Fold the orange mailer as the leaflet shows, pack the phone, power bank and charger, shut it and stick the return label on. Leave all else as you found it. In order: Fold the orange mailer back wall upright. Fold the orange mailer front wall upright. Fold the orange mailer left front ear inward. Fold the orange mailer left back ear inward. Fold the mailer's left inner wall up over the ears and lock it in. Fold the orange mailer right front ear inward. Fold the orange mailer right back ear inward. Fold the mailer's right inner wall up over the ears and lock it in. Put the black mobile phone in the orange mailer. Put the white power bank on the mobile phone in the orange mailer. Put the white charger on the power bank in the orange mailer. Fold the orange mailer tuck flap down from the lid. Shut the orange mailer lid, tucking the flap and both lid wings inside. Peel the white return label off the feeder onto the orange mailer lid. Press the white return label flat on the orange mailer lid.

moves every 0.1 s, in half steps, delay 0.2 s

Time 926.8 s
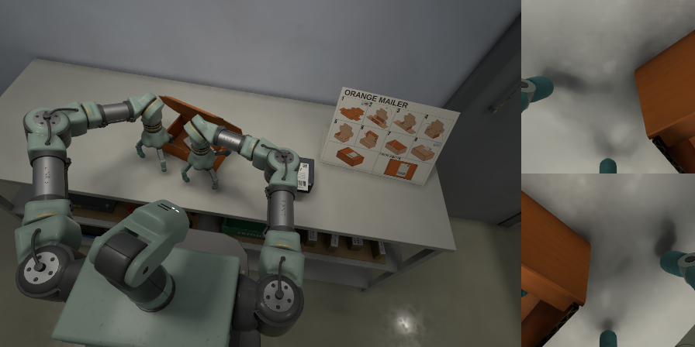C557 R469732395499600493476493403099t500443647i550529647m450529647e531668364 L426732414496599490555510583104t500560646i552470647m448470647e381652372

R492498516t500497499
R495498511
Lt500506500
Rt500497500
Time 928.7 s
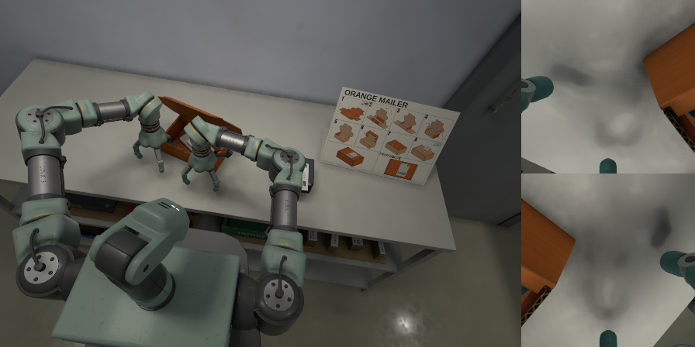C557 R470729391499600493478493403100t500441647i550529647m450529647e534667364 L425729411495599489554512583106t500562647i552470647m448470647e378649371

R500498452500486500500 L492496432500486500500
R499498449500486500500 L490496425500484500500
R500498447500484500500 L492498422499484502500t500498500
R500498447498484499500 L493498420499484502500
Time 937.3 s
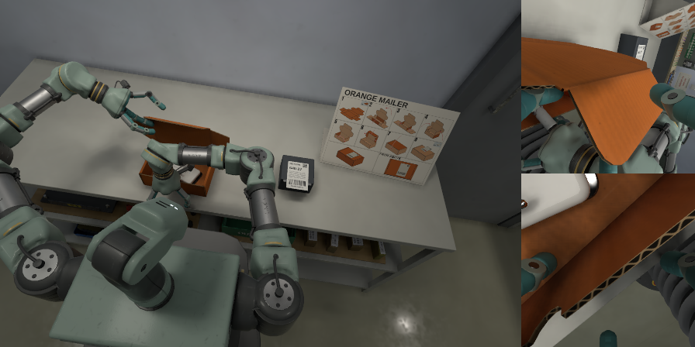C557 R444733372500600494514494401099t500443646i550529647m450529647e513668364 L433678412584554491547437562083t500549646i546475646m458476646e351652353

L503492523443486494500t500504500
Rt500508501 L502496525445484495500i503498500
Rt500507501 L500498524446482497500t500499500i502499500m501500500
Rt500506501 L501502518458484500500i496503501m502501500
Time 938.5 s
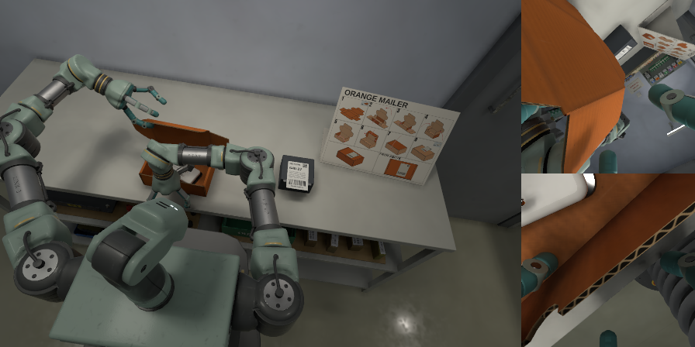C557 R444733371500600494513494401099t500444647i550529647m450529647e513668364 L433679419588543480530485594080t500547646i543475646m459476646e363653363

L503504495514502509500t500496500i496503500m504502500
L504502491526508510500t500496500i496503500m504502500
Rt500502501 L504502486537512510500t500496500i496503500m504502500e488482492
L505502485550516512500t500496500i496503500m504502500
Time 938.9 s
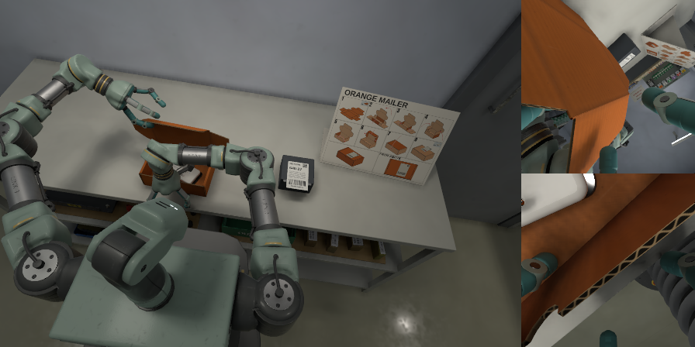C557 R444733371500600494513494401099t500443647i550529647m450529647e513668364 L433680419585549482530482594068t500541646i538477646m464479646e362652362

L505502480560518512500t500497500i496503500m504502500
L505506480568516516500t500496500i497504500m505501500
Rt500502500 L505510480569512517500i497505500m505500500
L503512484562508518500t500497500i497505500m505499500
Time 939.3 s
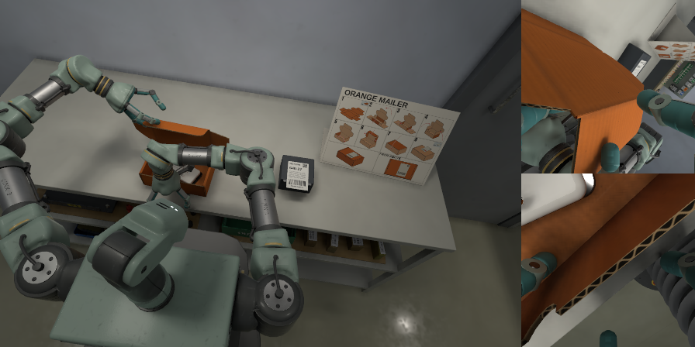C557 R444733371500600494513494401099t500443647i550529647m450529647e513669364 L433681417580559490540458581060t500536646i534477647m467484646e357649359

L503512488552504515500i497505500
L503508493536502512500i497506500
Rt500502501 L503506497521500507500t500498499i499506499m505497500
Lt500493499i494508498m510499499
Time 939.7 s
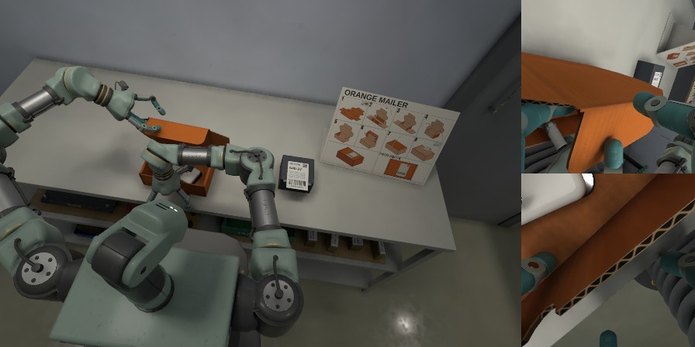C557 R444733371500600494513494401099t500442646i550529647m450529647e513669364 L433683415574566510548437561052t500533646i529478647m470489646e350649352

Lt500490497i490511496m514501497
Lt500502501i501504501m499495501
Li505500502m496493502
Rt500501501 L500502500m495491503
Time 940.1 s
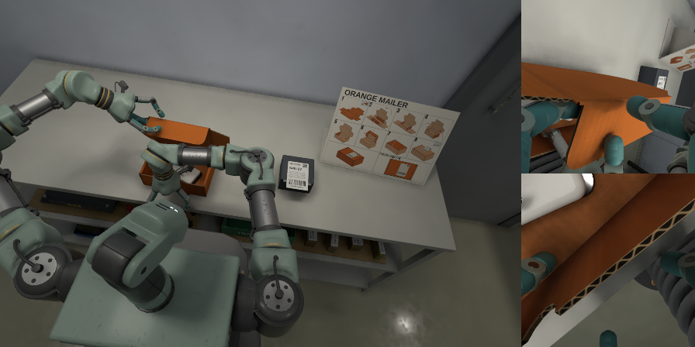C557 R444733371500600494513494401099t500442647i550529647m450529647e513669364 L433684414573567514550434557036t500525645i522486644m475492645e348649350

Li507498502m495491503
L500508500494498499500m496490502
Rt500501500 L498516504484496497500i507499501m497490502
L497524507473492496500i508500501m498490502
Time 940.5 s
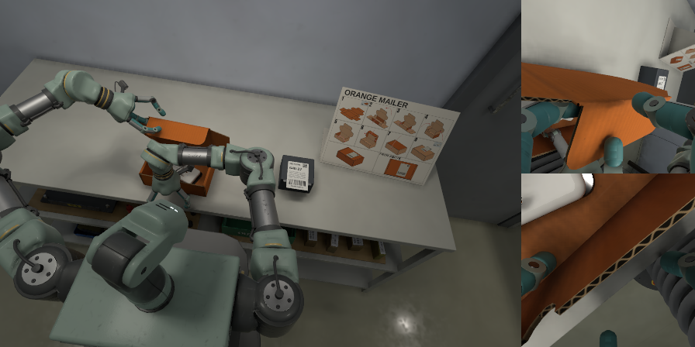C557 R444733371500600494513494401100t500442647i550529647m450529647e513669364 L433683414573567514550434557046t500532647i525484646m471489646e348649350

L496532509465488495500m499490501
L494530508466484502500t500503500i509500500m499489500
L493522506472482509500i509500500m500489500
L491510505480480519500t500505500i511499500m500489500
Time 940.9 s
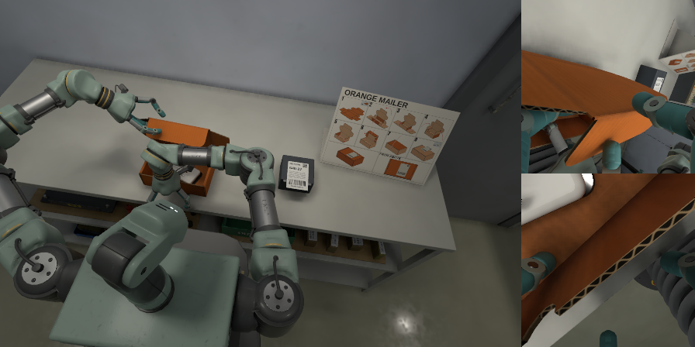C557 R444733371500600494513494401100t500442646i550529647m450529647e513669364 L432687415574567508544443569052t500532647i528482647m466484647e350650352

L491504505486478525500m502492499
L489502504490478526500t500505500i511498499m501494499
L490500502492476527500m503497499
L490500502494476528500t500505500i508498499m502498499
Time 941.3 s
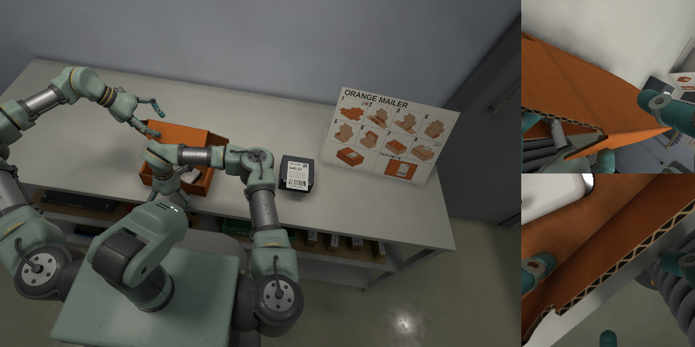C557 R444733371500600494513494401099t500442646i550529647m450529647e513669364 L431689416566575508540456580068t500538647i536480647m461474647e352647354

L490498502494476528500m504500499
Rt500500501 L491498505495478524500t500505500i501498500m503500499
L491498505495482520500t500504500i497499501m505502500
L494500504495488515500t500506500i498498501m503502500
